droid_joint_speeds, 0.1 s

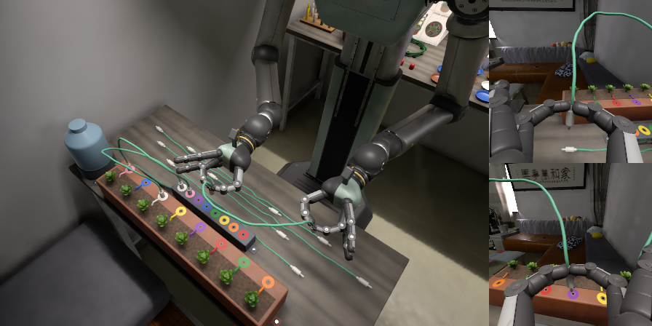R joints 8 10 -42 93 32 -11 95, 663 -42 208, 99 15 -4, 15 -99 8, 0, tips 0 -11 129, 23 104 128, 0 5 131, -23 103 128. L joints -15 12 -12 115 10 -18 92, 595 207 209, 99 -6 -16, -7 -99 -8, 1, tips 0 11 129, 23 -94 136, 0 -7 132, -23 -93 137. Torso joints 810. Base. Camera 967 321 855, -49 -41 -76, -64 77 0

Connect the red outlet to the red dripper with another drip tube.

[0.34, -0.42, 0.04, -0.86, -0.28, 0.31, 0.30, 1.00, 0.000, 0.000, 0.000, 0.000, 0.000, 0.000, 0.000, 0.000, 0.000, 0.000, 0.000, 0.000, 0.17, -0.09, -0.03, -0.31, -0.13, 0.08, 0.22, 1.00, 0.000, 0.000, 0.000, 0.000, 0.000, 0.000, 0.000, 0.000, 0.000, 0.000, 0.000, 0.000, -0.001, 0.000, 0.000, 0.00]
